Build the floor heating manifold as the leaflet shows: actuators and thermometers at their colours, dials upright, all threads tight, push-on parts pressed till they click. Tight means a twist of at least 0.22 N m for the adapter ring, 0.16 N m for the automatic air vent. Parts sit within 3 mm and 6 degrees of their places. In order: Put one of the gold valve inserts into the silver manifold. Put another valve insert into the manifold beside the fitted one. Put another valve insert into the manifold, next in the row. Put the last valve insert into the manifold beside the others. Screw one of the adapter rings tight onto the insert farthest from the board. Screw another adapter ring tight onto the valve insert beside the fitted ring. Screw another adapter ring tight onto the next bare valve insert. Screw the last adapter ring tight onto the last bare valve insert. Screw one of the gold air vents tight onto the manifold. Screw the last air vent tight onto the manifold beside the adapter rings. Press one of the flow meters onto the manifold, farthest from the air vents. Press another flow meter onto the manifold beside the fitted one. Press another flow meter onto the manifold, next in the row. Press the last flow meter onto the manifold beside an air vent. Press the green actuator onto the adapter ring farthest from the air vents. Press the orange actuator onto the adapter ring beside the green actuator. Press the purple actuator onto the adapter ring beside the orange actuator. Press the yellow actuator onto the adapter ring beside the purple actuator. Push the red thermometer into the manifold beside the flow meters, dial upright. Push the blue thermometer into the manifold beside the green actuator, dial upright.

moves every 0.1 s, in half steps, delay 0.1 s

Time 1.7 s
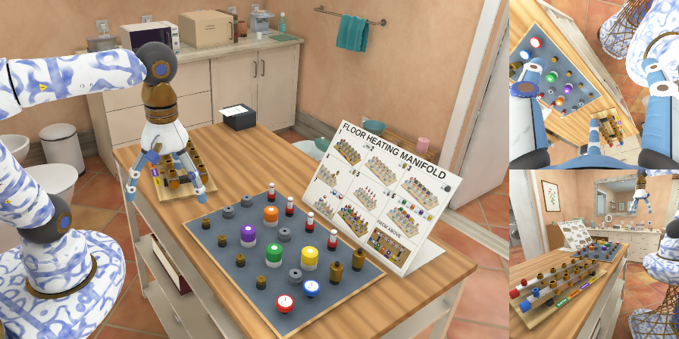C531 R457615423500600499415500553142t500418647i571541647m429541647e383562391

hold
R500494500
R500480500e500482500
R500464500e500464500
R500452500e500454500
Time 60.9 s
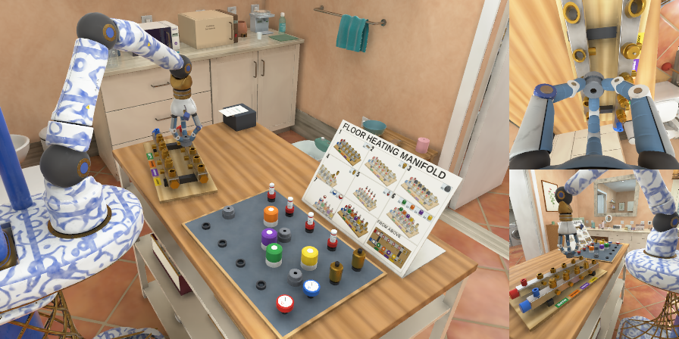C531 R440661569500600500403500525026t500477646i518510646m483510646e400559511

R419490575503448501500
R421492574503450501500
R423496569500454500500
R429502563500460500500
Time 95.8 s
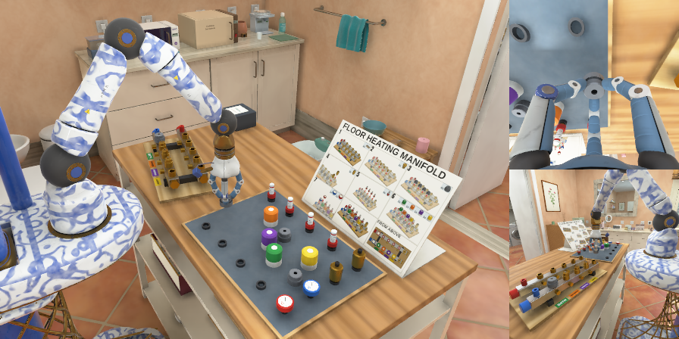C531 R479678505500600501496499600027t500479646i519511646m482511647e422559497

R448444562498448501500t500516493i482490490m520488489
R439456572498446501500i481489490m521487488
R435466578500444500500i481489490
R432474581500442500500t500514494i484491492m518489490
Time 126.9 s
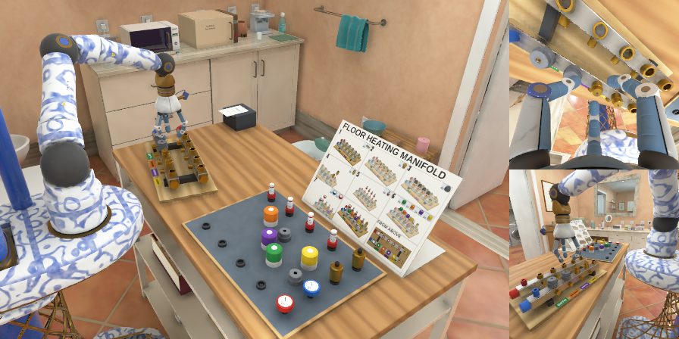C531 R427661577500600500544500410046t500469647i527515647m473516647e367575527

R589510441499480498500
R585512436499480498500
R582514433500480500500e551494500
R583512431500480500500
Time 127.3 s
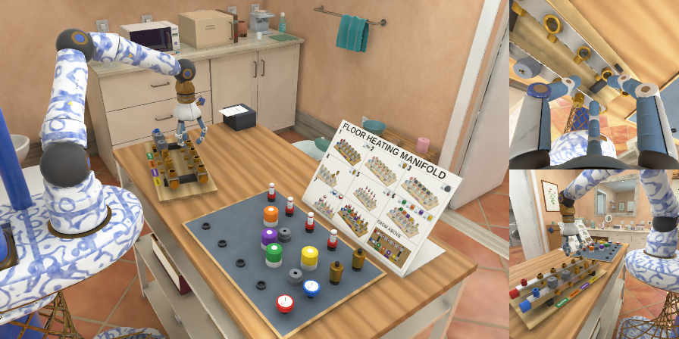C531 R446663564500600500557500418047t500469647i527515647m473516647e379572526

R578514430499480498500
R578512428501480497500
R577512426501480497500
R576514424499482498500e560502490
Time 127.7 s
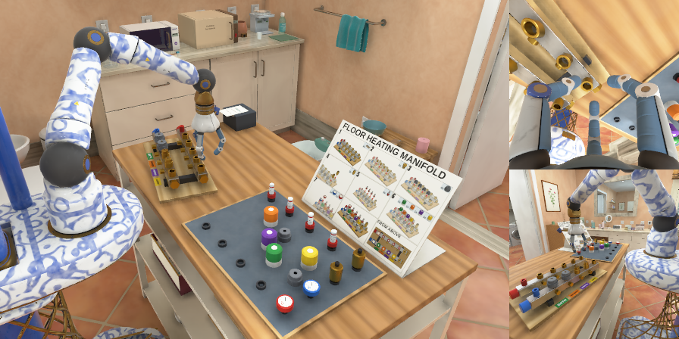C531 R463666549500600500569500427047t500469647i527515647m473516647e392571525

R574514423500482500500e560504490
R572512424500480500500e563504487
R571512422501480497500e564504483
R571512420501480497500
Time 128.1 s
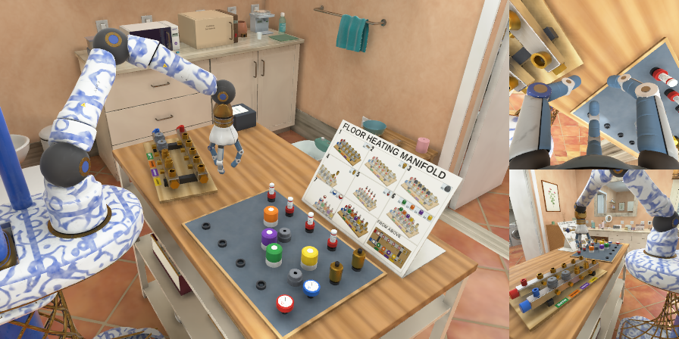C531 R478669532499600500578500438047t500469647i527515647m473516647e406571522

R569514421499480498500
R571514420499480498500
R570514418500480500500
R569512417500480500500
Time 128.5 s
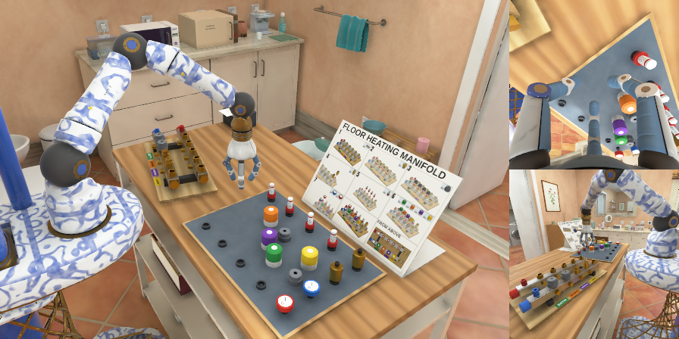C531 R493672515500600500587500451047t500469647i527515647m473516647e420573517

R567512417501480497500e563522468
R565512418501482497500
R565514418499482498500
R565516418499480498500
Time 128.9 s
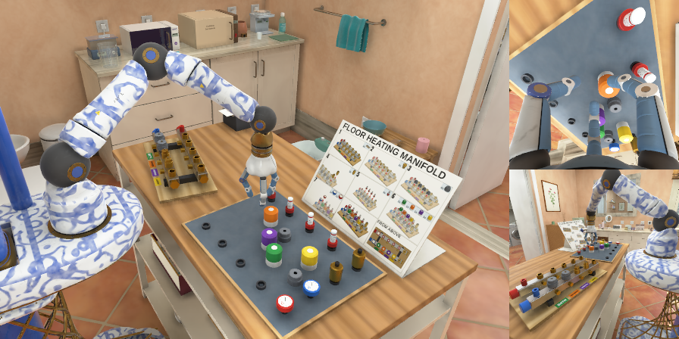C531 R507675497500600500593500464047t500469647i527515647m473516647e435578509

R563520423501482497500
R555522430501488497500
R539528449
R525530469
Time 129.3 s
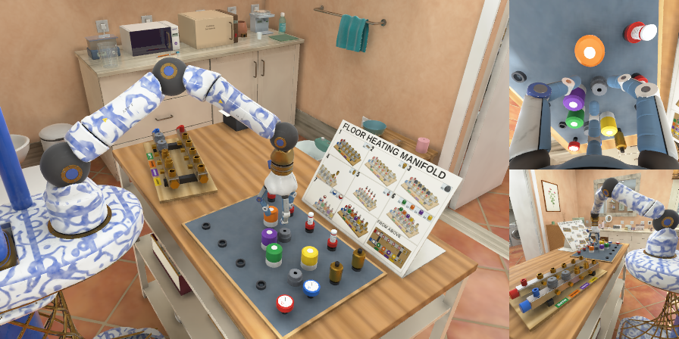C531 R520679480500600500597500476047t500469647i527515647m473516647e448584499

R512520487
hold
hold
hold
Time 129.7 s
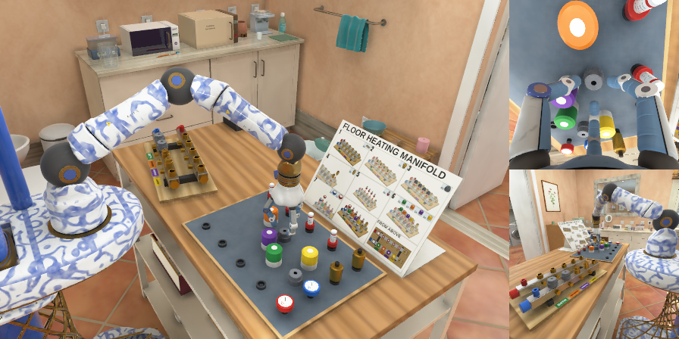C531 R523683476500600500597500476047t500469647i527515647m473516647e452588496

hold
hold
R498508501
R498518501
R499528503
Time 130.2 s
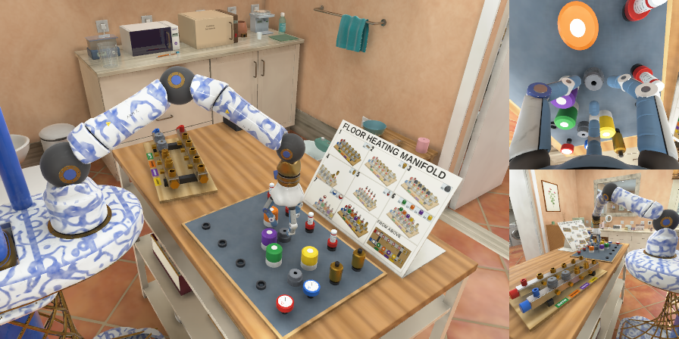C531 R523684476500600500597500476047t500469647i527515647m473516647e451588496

R499530503e507518508
R500520500
hold
hold
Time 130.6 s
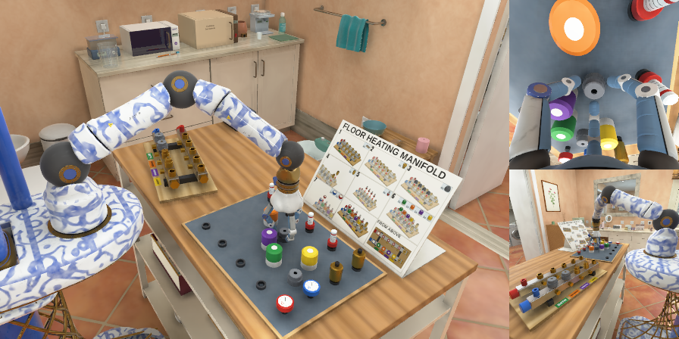C531 R523689476500600500597500476047t500469647i527515647m473516647e453591497

Rt500504500i498499500m502498500
Rt500506500i496498500m504497500
Rt500506500
Rt500506500i496498500m504498500
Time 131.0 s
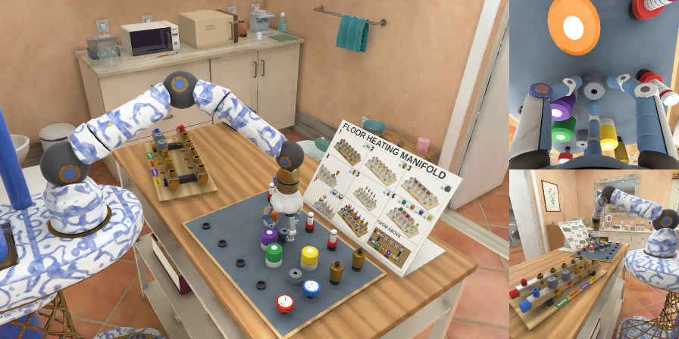C531 R523689476500600500597500476042t500472647i525515647m474515647e453591497

Rt500506500i496497500m505498500
Rt500506500i496497500m504498500
Rt500506500i496497500m504498500
Rt500502500i499500500m501499500
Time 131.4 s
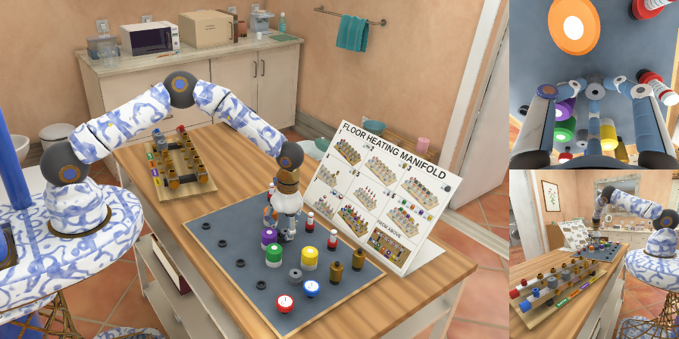C531 R523689476500600500597500476031t500479647i521512647m479512647e453591497

Rt500507496i492495496m508495496
Rt500513493i484491492m516490492
Rt500517491i479488488m521488488
hold
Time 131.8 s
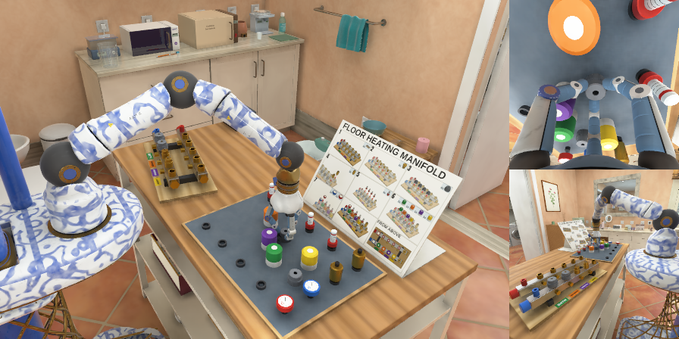C531 R523689476500600500597500476027t500482646i520511646m480512646e453591497

Rt500515493
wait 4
R498500501
hold
hold
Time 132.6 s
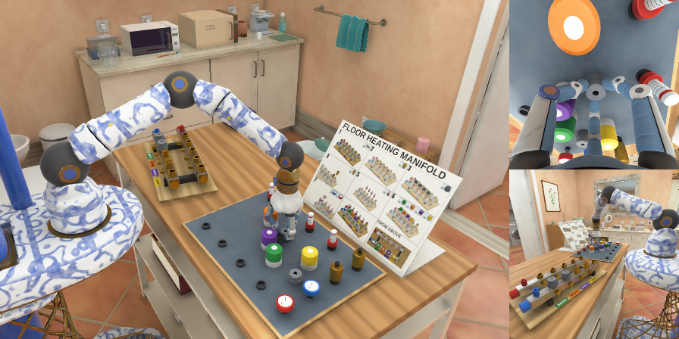C531 R523689476500600500597500476026t500482646i519511646m480512646e453591497

hold
R500484500500494500500
R496466501500488500500
R491450505500474500500
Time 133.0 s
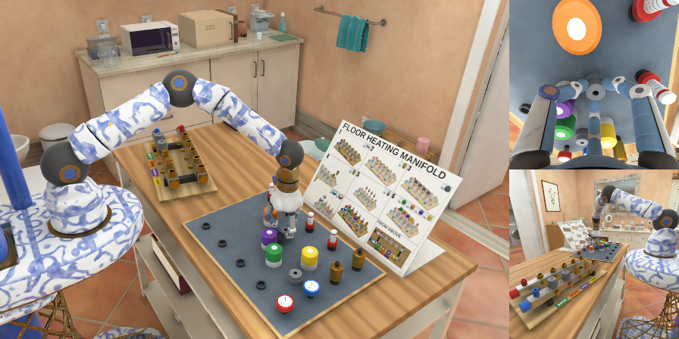C531 R523687476500600500598500479026t500482646i519511646m480512646e452590497

R483442513500458500500
R469438526500444500500
R455438540500436500500
R441446554500430500500e438440512
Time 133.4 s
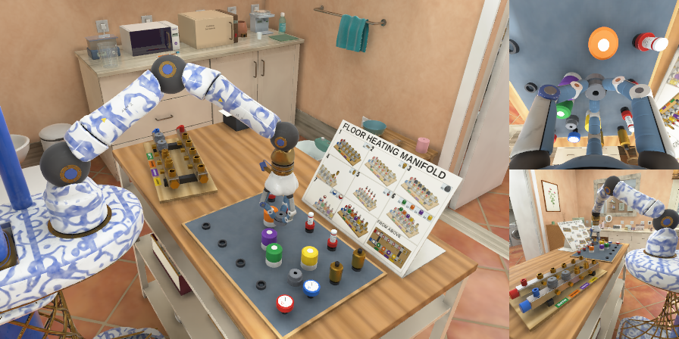C531 R518675480500600500599500512026t500482646i519511646m481512646e447581497

R431456562500426500500e433442514
R423466567498424501500
R420474571498422501500i479490489m520487489
R418484571500420500500
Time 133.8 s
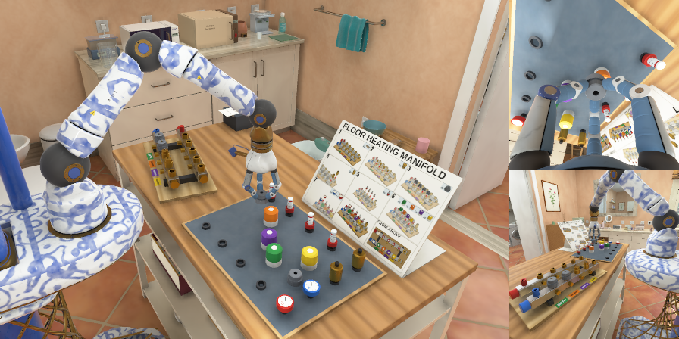C531 R503667494501600500579499562026t500482646i519511646m481512646e433568499

R418488571500420500500
R418490571498422501500
R418490573498422501500
R418490573499422503500
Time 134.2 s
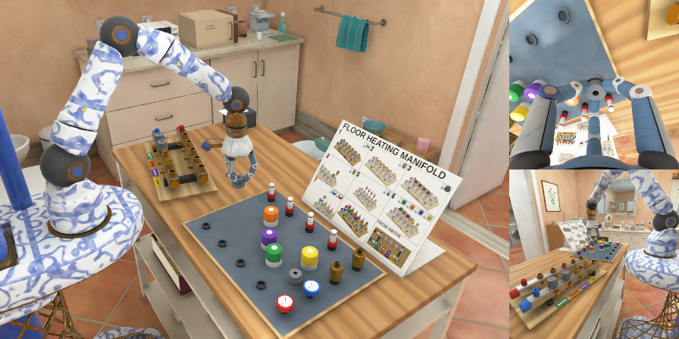C531 R486664509501600500531500595026t500482646i519512646m480512646e419558497

R418490571501422502500e456480495
R419490569501422502500
R418490571500422500500
R418490571500422500500
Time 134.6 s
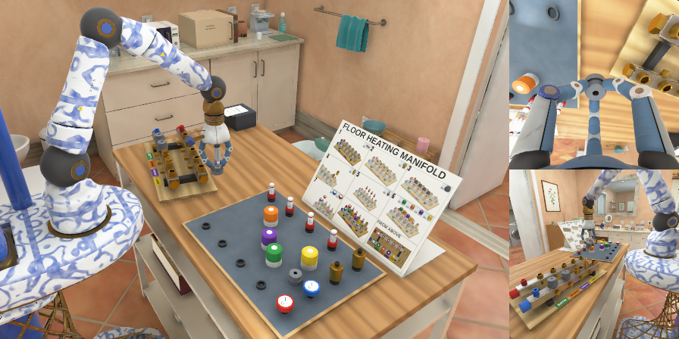C531 R469662525501600500473500596026t500482646i519512646m480512646e410553496

R418490571500422500500
R418490571501422502500
R420490571501422502500
R420490571501422502500
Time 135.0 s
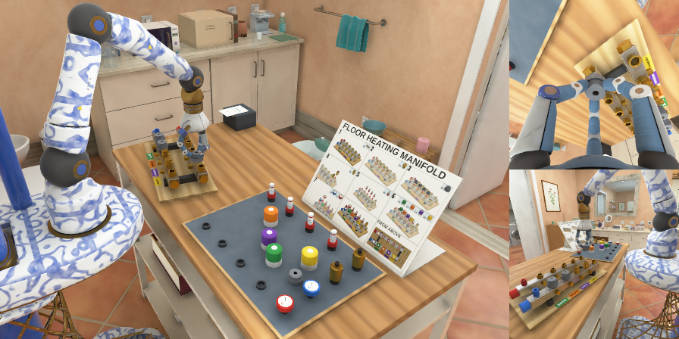C531 R452660541501600500424501565026t500482646i519512646m480512646e403551495

R418492571500422500500
R420492571500422500500
R420492571501422502500
R424498565501432502500t500514493i480488489m521489488e484510525
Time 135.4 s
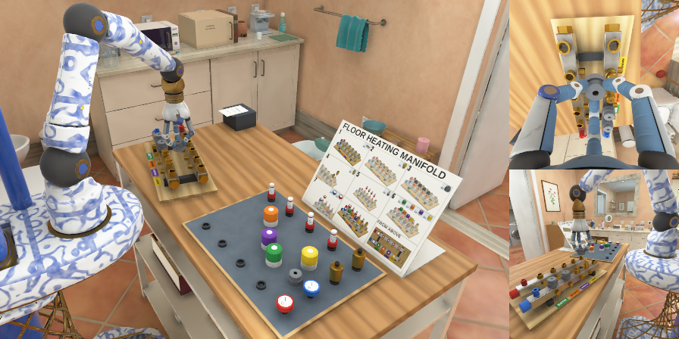C531 R435659556501600499401501513026t500482646i519512646m480512646e400551497

R431504560503446501500
R447514546503470501500
R466522530
R485516512
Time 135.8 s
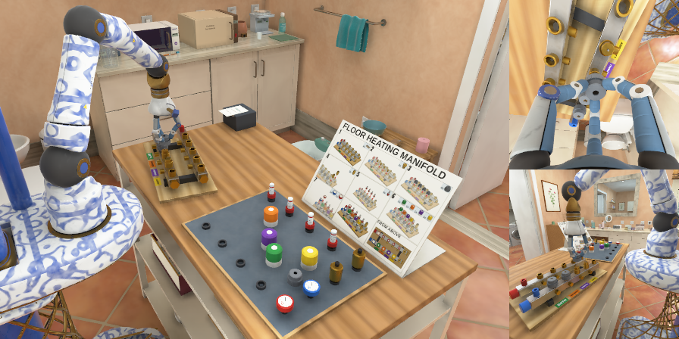C531 R422661568500600500402500480026t500482646i520511646m481512646e397554503

R495506504500500500500i479490489m519488489
hold
hold
hold
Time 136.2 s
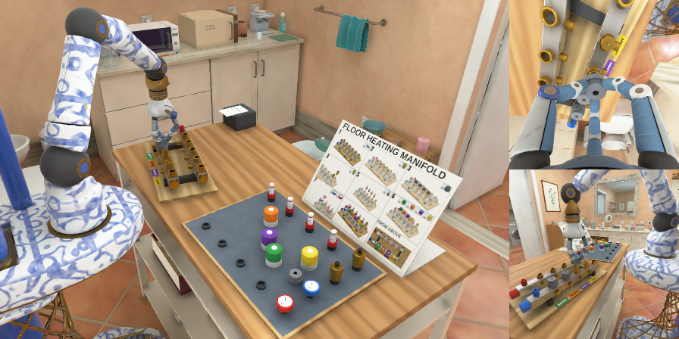C531 R421662569500600500402500480026t500482646i519511646m481512646e397555505

hold
R504510499501500502500t500509496i485493493m514491493
R504522499
R504536499
R502546499t500510496
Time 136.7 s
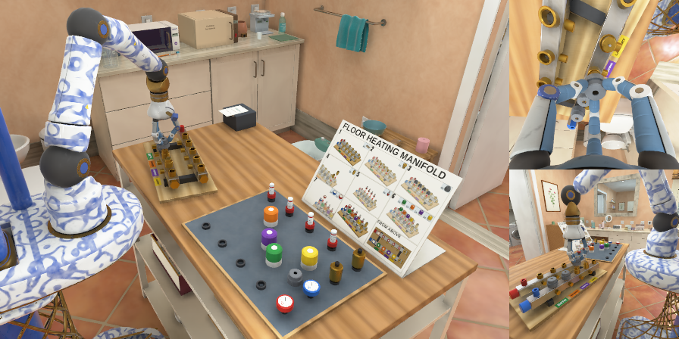C531 R421664569499600500402499480027t500481646i519511646m481512646e398556506

R500542500
R500530500
R500516500
hold
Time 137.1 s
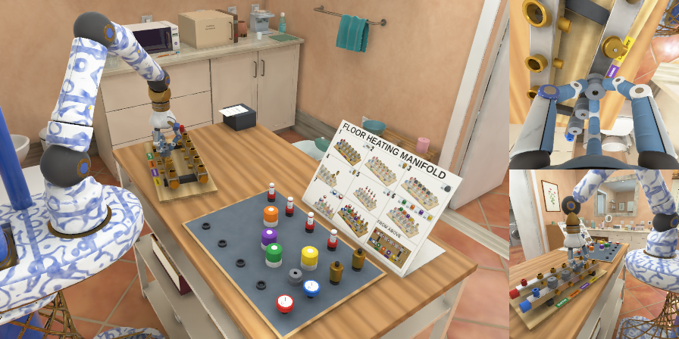C531 R421673569499600500402499480027t500481646i519511646m481511646e399559510

Rt500512495i484492492m516491492
Rt500514494i482491491m518490491
R500502500500508500500t500515493i480489489m520489489
R499502498498546501500
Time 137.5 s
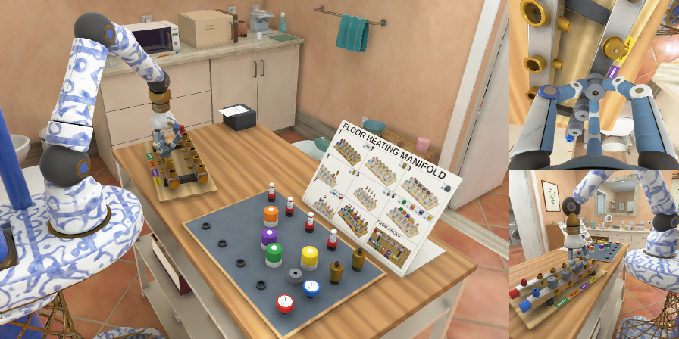C531 R421673569499600500402500480026t500481646i519511646m481512646e399559510

R499502496498586501500m520488489e476502509
R499502496498606501500i479491489
R499502496498610501500
R499504496496612501500
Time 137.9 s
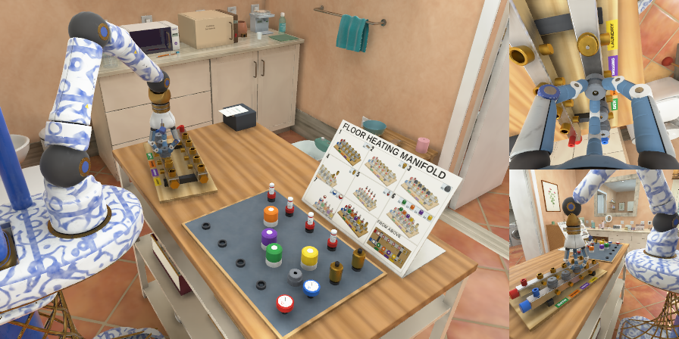C531 R421673569499600500408499540026t500481646i520511646m481512646e395559511

R497504497496612501500e468506512
R497504497496612501500
R495504498498612501500m519486489
R495504498496612500500
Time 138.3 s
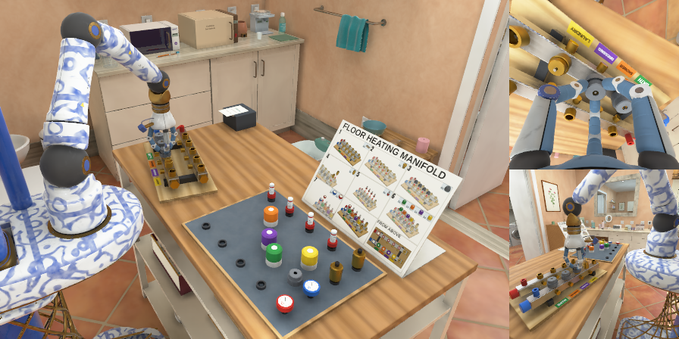C531 R421673568499600500467499594026t500482646i520511646m481513646e390560513

R495504498496612501500e465510515
R496504500496612501500
R496506500496612501500
R496506500496612501500
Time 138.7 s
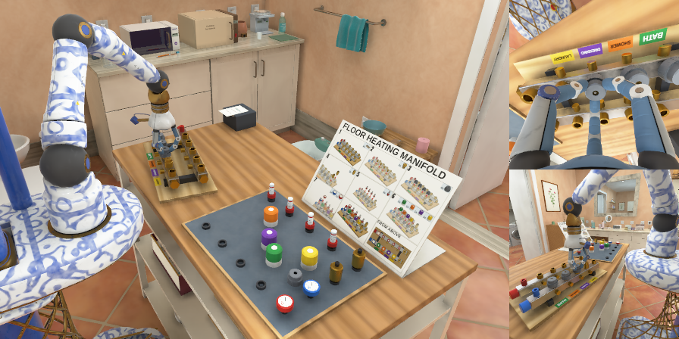C531 R421673569499600500546500589026t500482646i520511646m481512646e383561516

R496506500496612501500e463518516
R496506501496612501500
R496506501498612501500
R496506501498610501500
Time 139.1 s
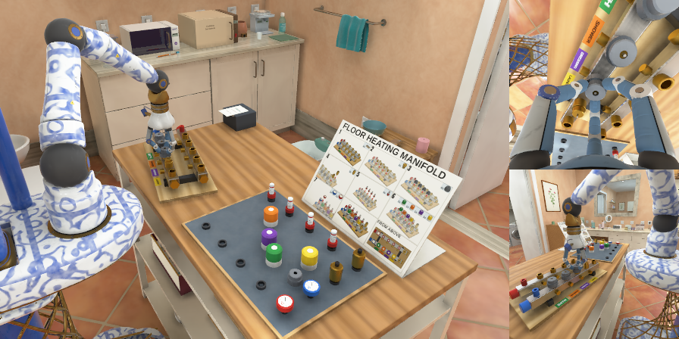C531 R420673569499600500593501537026t500482646i520511646m481513646e376564518

R498506501496610501500i478492489m518485489e465526520
R499506503496612501500
R499508503496612501500
R501508502498612501500
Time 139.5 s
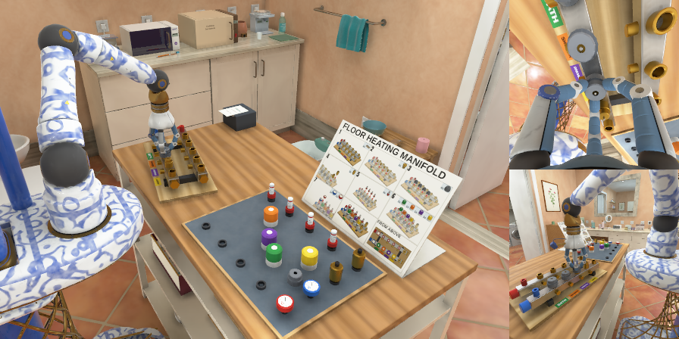C531 R420673570500600500586500449026t500482646i519511646m481512646e369569522

R500508500498612501500e468532518
R500508500496612501500e469536520
R502508499496610501500e473536519
R502508499498612501500e475534518
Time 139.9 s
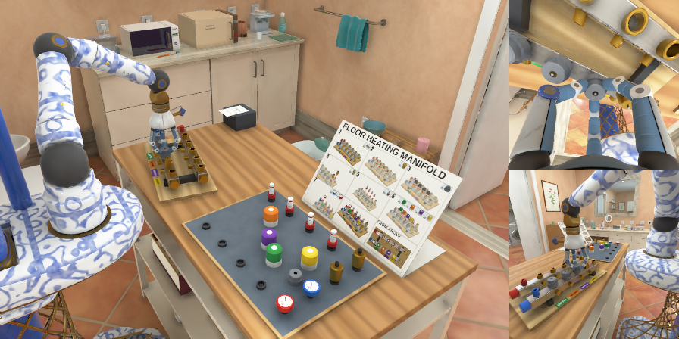C531 R421673570499600500522500402026t500481646i519511645m480511646e363575525

R502508499498604501500e476532515
R502508499498566501500
Ri480490490m520487489
R500508500500506500500
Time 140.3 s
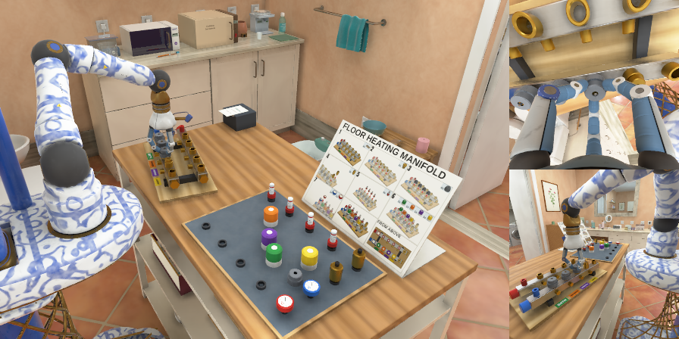C531 R421673570499600500464499407026t500482646i519512645m480511646e359580528

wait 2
Rt500511495i485493493m515490492
Rt500504499i495497498m505497498
R500506500t500499500i501500500m499500500
Rt500499500i501501500m499501500
Rt500498500i502501500m499501500
Rt500497500i502501500m498501500
